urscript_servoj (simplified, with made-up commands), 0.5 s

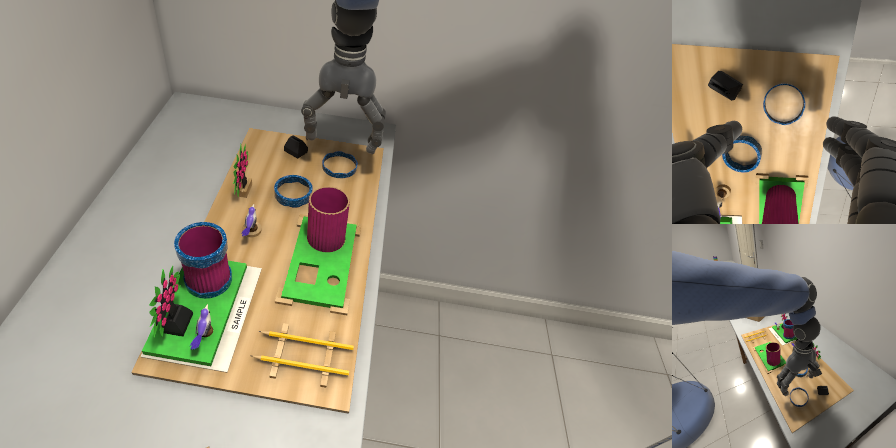R joints 112 34 -126 78 -71 23 -68, 912 -349 869, -1 0 -100, -94 -34 0, 110, tips 0 -67 177, 15 65 178, -15 66 178. Torso joints 572. Base. Camera 569 408 1469, 28 -63 -72, -88 -47 7
servoj([1.9612, 0.5895, -2.2068, 1.3588, -1.2345, 0.4002, -1.1824])
rq_move(71)
set_thumb([0.000, -0.067, 0.177])
set_index([0.015, 0.065, 0.178])
set_middle([-0.015, 0.066, 0.178])
set_torso([0.572])
set_base([0.000, 0.000, 0.0000])

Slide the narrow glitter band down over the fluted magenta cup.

servoj([1.9430, 0.5921, -2.2099, 1.3479, -1.2210, 0.3911, -1.1906])
set_base([0.000, 0.000, 0.0003])
